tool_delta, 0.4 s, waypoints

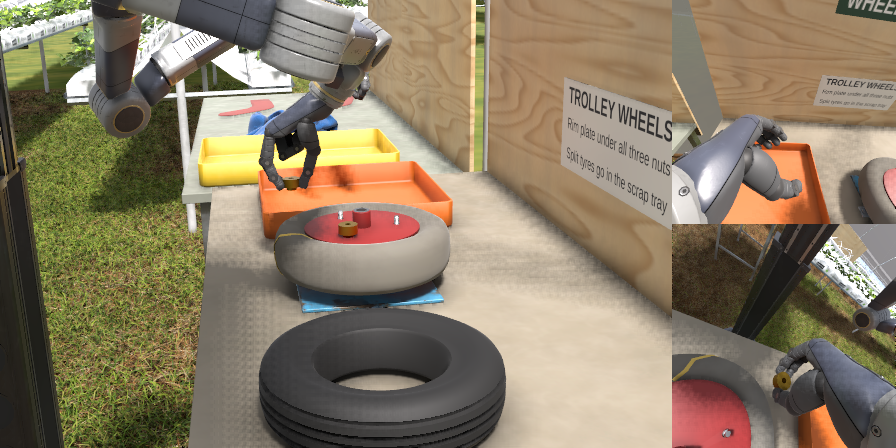R -79 316 1281, 0 100 -1, -99 0 17, 19, tips 15 31 124, 24 64 125, 6 65 125, -10 43 56, -22 42 50. L 6 217 1563, 30 73 -61, -92 6 -38, 63, tips 15 -8 124, 21 -86 125, 4 -86 125, -12 -87 122, -28 -89 109. Base. Camera 457, -1 29 96, 100 3 0

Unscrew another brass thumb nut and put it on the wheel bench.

R479558559499499571486t503527490i498486496m500486494r500500500l500500500 L501500500500500500501t500500500i500500500m500500500l500500500 B500500500
